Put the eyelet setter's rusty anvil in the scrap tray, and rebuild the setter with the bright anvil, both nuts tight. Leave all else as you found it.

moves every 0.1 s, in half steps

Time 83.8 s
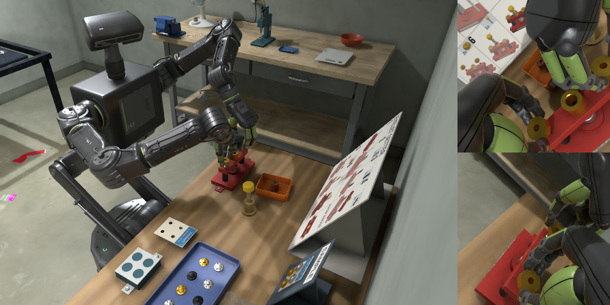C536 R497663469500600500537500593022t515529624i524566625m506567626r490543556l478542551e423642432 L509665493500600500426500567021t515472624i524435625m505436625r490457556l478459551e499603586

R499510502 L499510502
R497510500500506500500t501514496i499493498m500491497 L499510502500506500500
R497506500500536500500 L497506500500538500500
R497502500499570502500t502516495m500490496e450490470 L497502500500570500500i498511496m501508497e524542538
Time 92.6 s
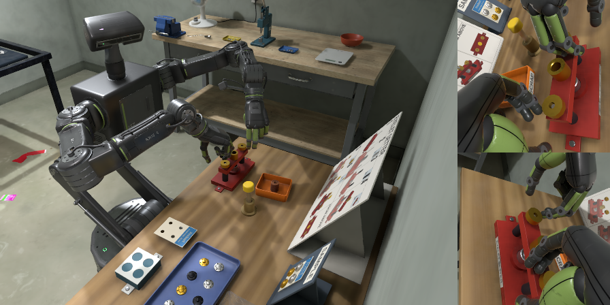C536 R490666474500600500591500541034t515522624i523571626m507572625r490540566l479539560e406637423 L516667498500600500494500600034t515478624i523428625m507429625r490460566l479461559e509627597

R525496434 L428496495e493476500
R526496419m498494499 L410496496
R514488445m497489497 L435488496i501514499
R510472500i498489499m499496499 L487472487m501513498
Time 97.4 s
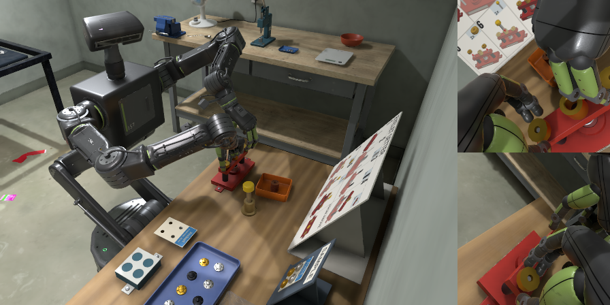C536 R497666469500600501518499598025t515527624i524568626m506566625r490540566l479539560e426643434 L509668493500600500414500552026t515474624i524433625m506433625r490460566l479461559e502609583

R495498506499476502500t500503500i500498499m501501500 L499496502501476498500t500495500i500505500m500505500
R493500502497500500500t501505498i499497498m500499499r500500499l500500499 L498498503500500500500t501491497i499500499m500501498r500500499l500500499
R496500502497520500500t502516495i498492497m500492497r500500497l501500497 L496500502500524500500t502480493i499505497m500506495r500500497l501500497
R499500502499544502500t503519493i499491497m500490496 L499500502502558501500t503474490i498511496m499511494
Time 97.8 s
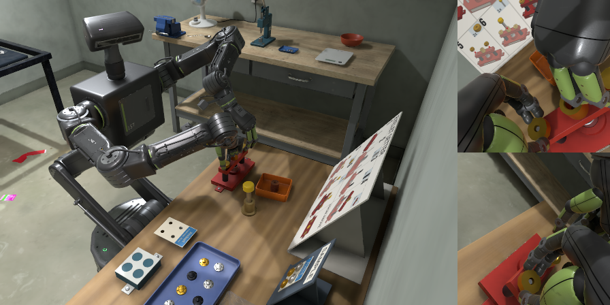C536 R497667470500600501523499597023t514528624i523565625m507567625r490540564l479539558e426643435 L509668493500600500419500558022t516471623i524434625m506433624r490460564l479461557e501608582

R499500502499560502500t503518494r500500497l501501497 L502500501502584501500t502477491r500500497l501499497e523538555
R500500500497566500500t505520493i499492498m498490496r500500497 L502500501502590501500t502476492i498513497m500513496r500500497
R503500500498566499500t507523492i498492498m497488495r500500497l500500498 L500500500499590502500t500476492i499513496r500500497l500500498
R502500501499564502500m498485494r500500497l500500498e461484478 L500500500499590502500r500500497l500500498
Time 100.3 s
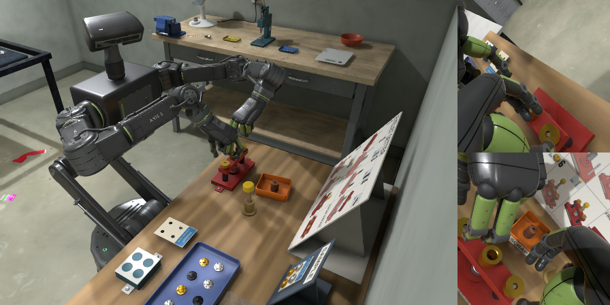C536 R497657468503600503598498480044t513518624i524576625m507576625r490541562l478539555e411628428 L510659494497600497577504564034t518478624i524428625m505429625r490459559l478459553e510634575

R513490470517524488500r500500502l501500504 L507492518486470512500t497501500r500501505l501502504
R513494467518526486500r500500502 L505494519485468513500m501500500r500501503l501502503
R511494466518528486500r500500502 L505496519483468515500r500500502l501501503
R511494466520528487500r500500502l500500501 L505496519483468515500r500500502
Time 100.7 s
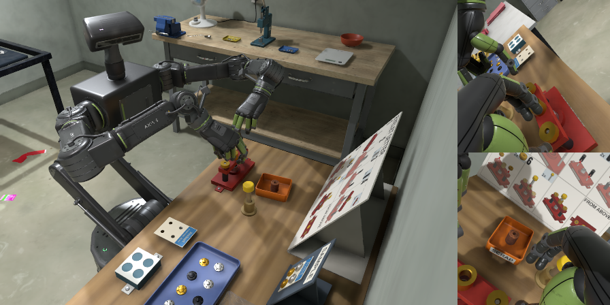C536 R501656462514598515592493461046t514516624i524577625m507577625r490541565l479539559e408631425 L511658497490598484559519579035t516479624i524428625m506428625r490460564l479462558e512639589

R514494465521528486500r500499501 L507496520485466513500
R514494465519528485500r500499501 L507496520485466513500r500500501l500500501
R513496467518528486500 L504496521482468514500e493518565
R513496467518526486500 L504498521483468512500e488510569
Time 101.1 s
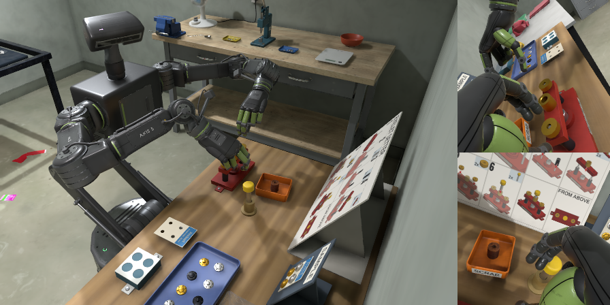C536 R505655454528593525581492441046t514516624i524577625m507577625r490540566l479539560e405634423 L513657501485594469535534587036t516479624i524428625m507428625r490460566l479461559e511644604

R513496467518526486500 L504498521485468513500e487510560
R511498466520528487500 L505496519483468515500
R512496469520528487500 L505496519483466515500
R513500470518528486500e495510496 L505496519485466513500
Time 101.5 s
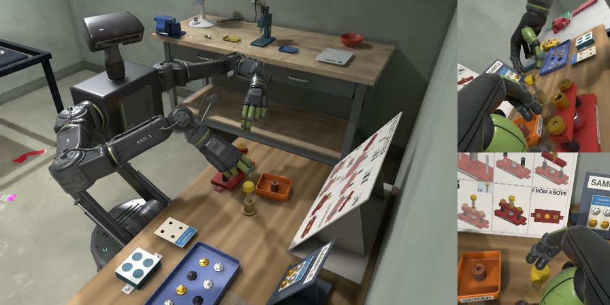C536 R508654448541586531568494427046t514516624i524577625m507577625r490540566l479539560e403637422 L514657504484588456512546588036t516479624i524428625m507428625r490460566l479461559e507646617

R514504468518528486500e495512496 L503498520485468513500
R513510467518526486500e495516496 L503498520485468513500
R510514470517524488500 L504498518486468512500
R506510482510514493500 L501496511490480507500
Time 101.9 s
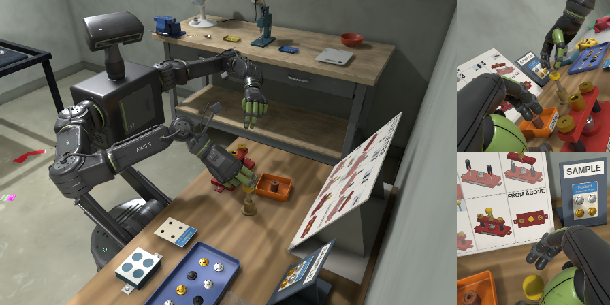C536 R512656440557575532550500413046t514516624i524577625m507577625r490540566l479539560e402641421 L515656508489580442482556581036t516479624i524428625m507428625r490460566l479461559e502646628

R502502494
hold
L500498500500500500500
hold
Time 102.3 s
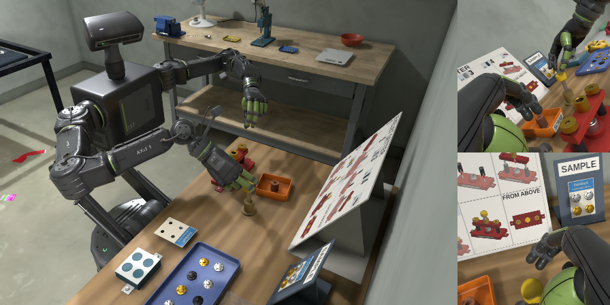C536 R513656439558574533548500412046t514516624i524577625m507577625r490540566l479539560e402641421 L516656508489579439479558579036t516479624i524428625m507428625r490460566l479461559e501646629

hold
hold
R497496500
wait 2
R497498500
hold
R496506499t501503500i499499500m500499500
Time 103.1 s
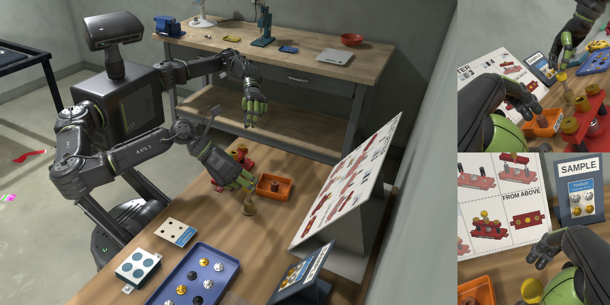C536 R513656439558574533548500413046t514516624i524577625m507577625r490540566l479539560e402641421 L516656509489579440479558579036t516479624i524428625m507428625r490460566l479461559e501646629

R497520498t501509499i499496500m499496499r500500498l500500499
R498528496t501503500i500499500m500498500r500500499l501500500
R497528498t501509499i500495500m500495499r500500498l500500498
R497522500t500506500i500492500m500492500r500500501l500500501
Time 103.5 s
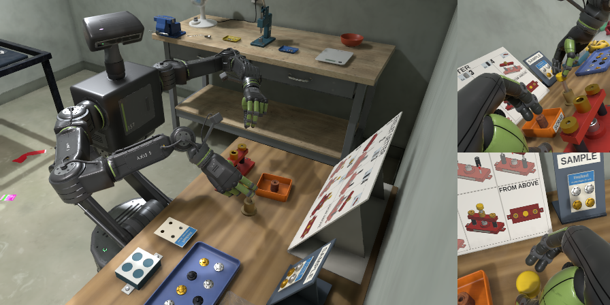C536 R512662439558574533549500413033t516525624i524573625m506573625r490540564l479539558e401644421 L516656508489579440479558579036t516479624i524428625m507428625r490460566l479461559e501646629

R497512500t499509500i500489500m500489500l500500501 L497498500
R497506500t499500500i500499500m500500501
R497504500500502500500t500507498i499500499m500499499r500500498l500500498
Rt501515495i499496498m499496497r500500497l501500497
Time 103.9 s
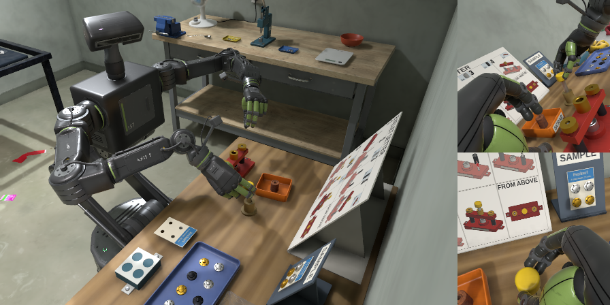C536 R512664439559574532548500412027t516528623i523569625m506569625r490540565l479539558e401645421 L516656509489579440479558579036t516479624i524428625m507428625r490460566l479461559e501646629

Rt501516495i499493498m499493497r500500497
Rt501516496i499491498m500491497r500500497l501501497
Rt501515496i499490498r500500497
Rr500500497l500500498
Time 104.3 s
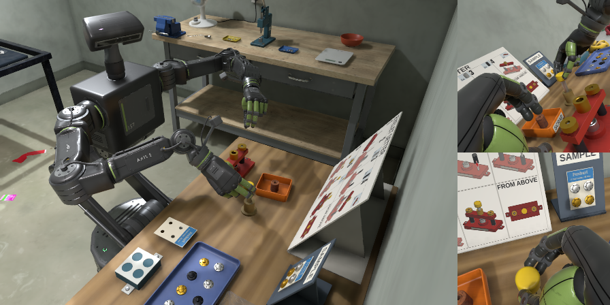C536 R512664439559574532548500412025t516529623i524569625m506568624r490540561l479540555e401645421 L516656509489579440479558579036t516479624i524428625m507428625r490460566l479461559e502646629

R500488500r500500497l500500498
R500468500
R499448502r500501498l500501498
R497436500e506466505
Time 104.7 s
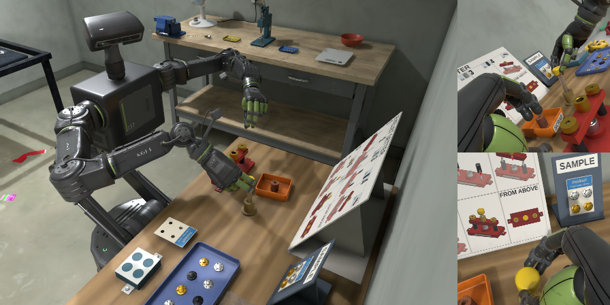C536 R512657439559574532548500412025t515529623i524568625m506568624r491541558l479540553e402643421 L516656508489579440479558579036t516479624i524428625m507428625r490460566l479461559e502646629

R499426502e508464506
R499414502r499501499l500501499e513460510
R495414514e510460510
R489432537
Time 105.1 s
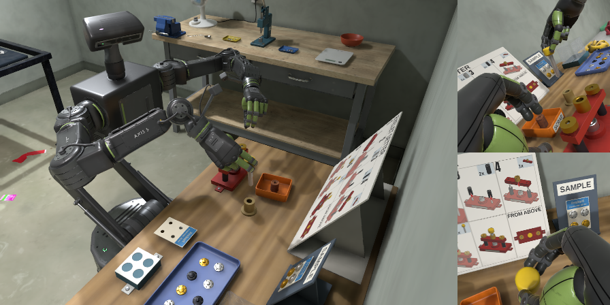C536 R512640441559574532548500412025t515529623i524568625m506568624r490542557l478542552e404634423 L516656508489579440479558579036t516479624i524428625m507428625r490460566l479461559e501646629

R483458565t502516496r500501499
R478480589
R475494602
R474498603e525478517
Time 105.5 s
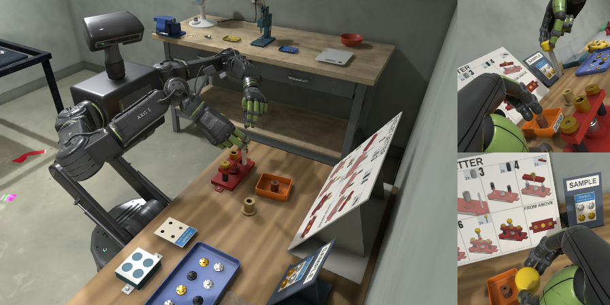C536 R507636461559574532548500412025t515529624i524568625m506568624r490542556l478542551e408630425 L516656509489579440479558579036t516479624i524428625m507428625r490460566l479461559e501646629

R474500603e530476520
R475500599e535474527
R478506581
R486516547
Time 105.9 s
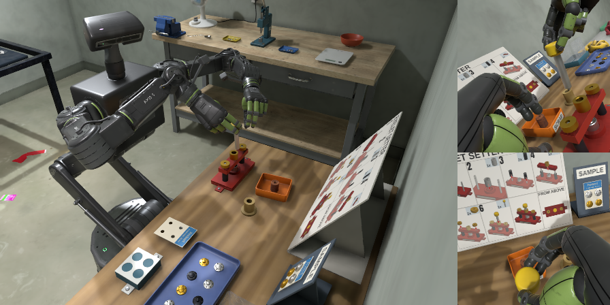C536 R503638480559574532548500412025t515529624i524568625m506568624r490542556l478542551e414625430 L516656509489579440479558579036t516479624i524428625m507428625r490460566l479461559e502646629

R493520520
hold
R497500500
hold
hold
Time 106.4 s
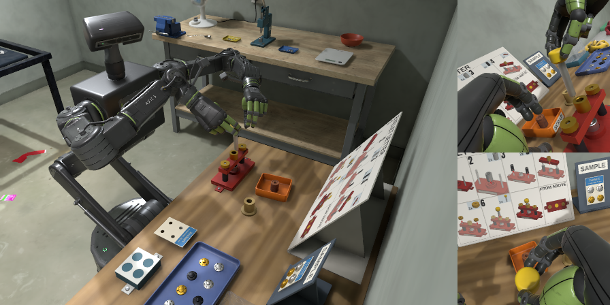C536 R503640481559574532548500412025t515529624i524568625m506568624r490542556l478542551e416626431 L516656509489579440479558579036t516479624i524428625m507428625r490460566l479461559e502646629

R494504501500500507500t503516495r500501499
R493508502500500513500
R493506502500500510500
hold
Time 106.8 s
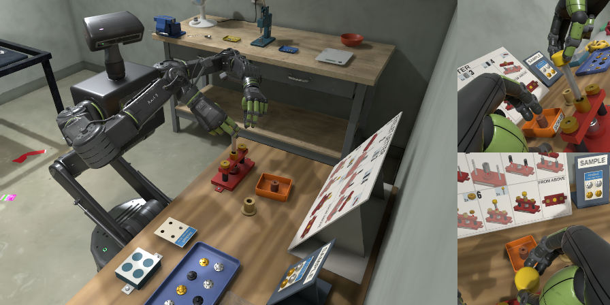C536 R502642482554578532548503412025t516529624i524569625m506568624r490543556l478542551e417625432 L516656509489579440479558579036t516479624i524428625m507428625r490460566l479461559e502646629

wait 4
R498498499
hold
R497498498
hold
hold
R498500499
R500502497
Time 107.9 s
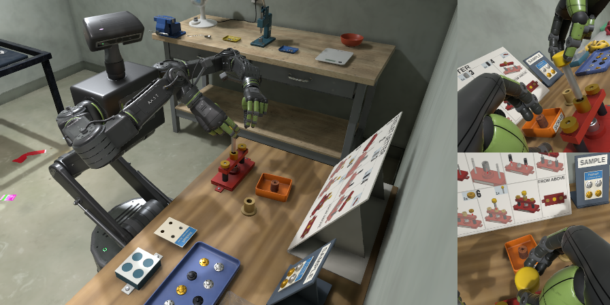C536 R502642482554578532548503412025t516529624i524569625m506568624r490543556l478542551e417625432 L516656509489579440479558579036t516479624i524428625m507428625r490460566l479461559e502646629

R498508499
R496516499
R496526499
R498534499
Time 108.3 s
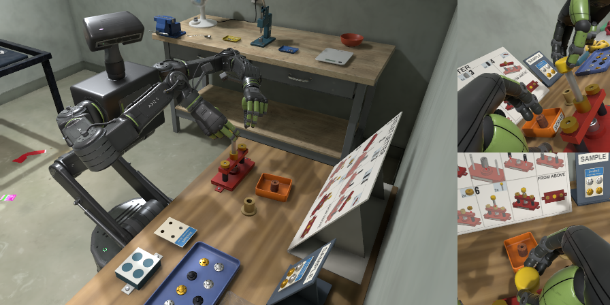C536 R502646481554578532548503412025t516529624i524569625m506568624r490543556l478542551e417627431 L516656509489579440479558579036t516479624i524428625m507428625r490460566l479461559e502646629

R498538499
R496536499
R496530499t501517495m499493498
R496524499e498510496
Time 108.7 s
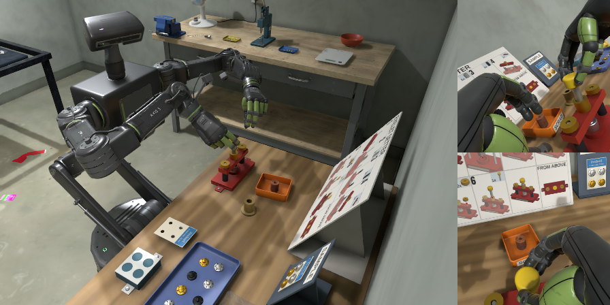C536 R502655481554578532548503412025t516529624i524569625m506568624r490543556l478542551e417632430 L516656509489579440479558579036t516479624i524428625m507428625r490460566l479461559e502646629

R497512500e497500498
hold
R497498500502500501500
hold
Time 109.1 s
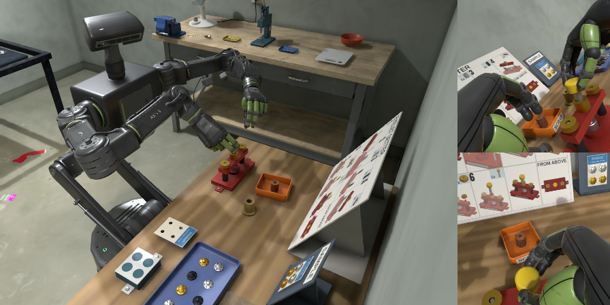C536 R502656481553578532548504412024t516529624i524569625m506568624r490543556l478542551e417632430 L516656509489579440479558579036t516479624i524428625m507428625r490460566l479461559e501646629

hold
Rt501512496i499493498m500495498 L495488519t499507500i500493500m500493500
R497494500t500504499i500498500m500498500 L494478538t499512500i500488500m500487500
R497492500t500499500i500501500m500501500 L492472550
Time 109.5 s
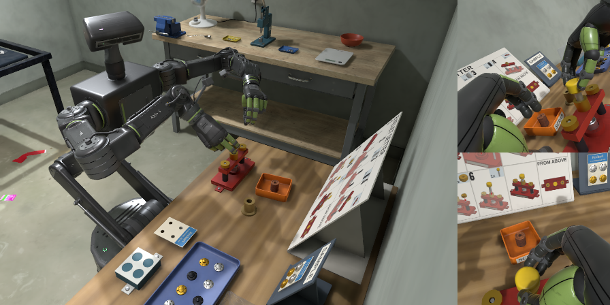C536 R502656481553578533548504412025t515529624i524569625m506568625r490543556l478542551e417632430 L515654513490579439479558579049t515485624i524421625m507421625r490460566l479461559e499646633

R496488499t500497500i500503500m500503500 L491472551
R491470496t500495500i500505500m500505500 L494470551m500499500
R483454489500498500500t500496500i500502500m500502500r500499502l500499502 L495472549
R463452472498492499500t500487500i500510500m500511500r500498504 L492474547
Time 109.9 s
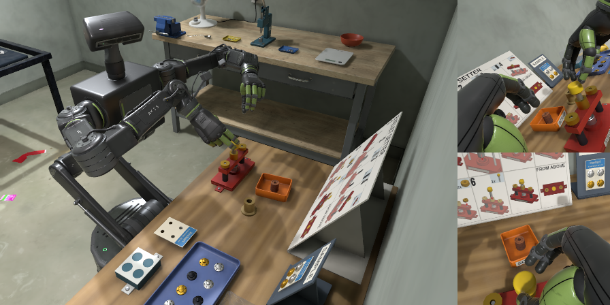C536 R500651481553578533548504412034t515524624i524574625m506573625r490543556l478541552e415630429 L515648524490579439479558579060t515491624i524416625m507416625r490460566l479461559e494646641

R445456453498484499500t500486500i500511500m500511500r500499503l500498505 L491476541
R432466438498478499500m501509500r500499506l500499503 L495484524
R427476431498476499500t500494500e386516458
R426482428498474499500l501500502 L498498499
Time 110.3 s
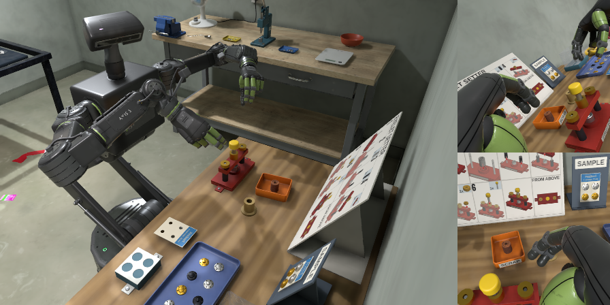C536 R487643468549578539560502420058t515510624i524584625m506583625r490541563l478540556e395632421 L514645530490579440479558579060t515491624i524416625m507416625r490460566l479461559e490646644

R428480433497474498500r500500502
R440484444498480499500r500500502
R458488460498486499500l500500502
R479494479r500500501
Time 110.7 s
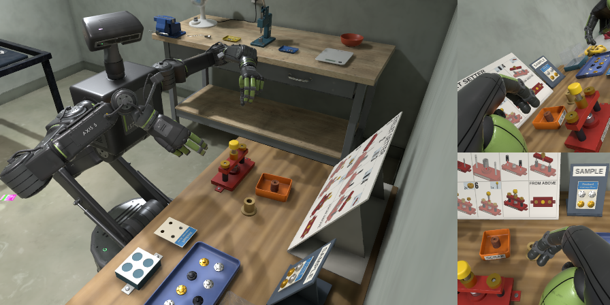C536 R474640457543578545572500430060t515509624i524584625m507584625r490541565l479540558e375637417 L514645530490579440479558579060t515491624i524416625m507416625r490460566l479461559e490646645

R493498492499498502500
hold
hold
R499498502
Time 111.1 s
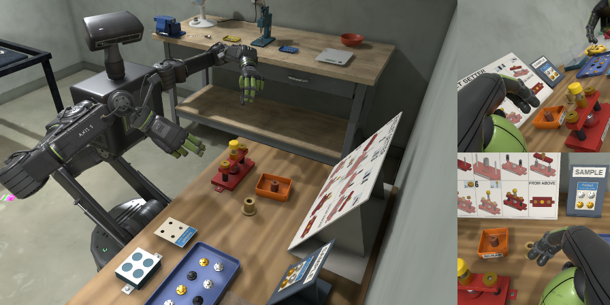C536 R473640456543579545572500431060t515509624i524584625m507584625r490541566l478540559e374637417 L514645530490579440479557579060t515491624i524416625m507416625r490460566l479461559e490646644

hold
hold
L500500500
hold
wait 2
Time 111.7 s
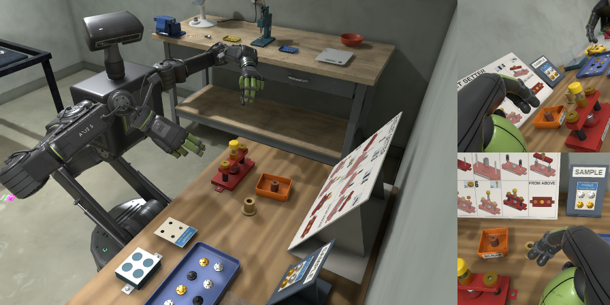C536 R473640456542579545572500431060t515509624i524584625m507584625r490541566l478540559e374637417 L514645530490579440479557579060t515491624i524416625m507416625r490460566l479461559e490646644

hold
hold
hold
hold
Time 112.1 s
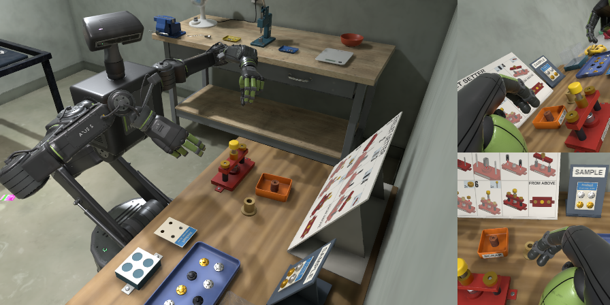C536 R473640456542579545572500431060t515509624i524584625m507584625r490541566l478540559e374637417 L514645530490579440479557579060t515491624i524416625m507416625r490460566l479461559e490646644

done
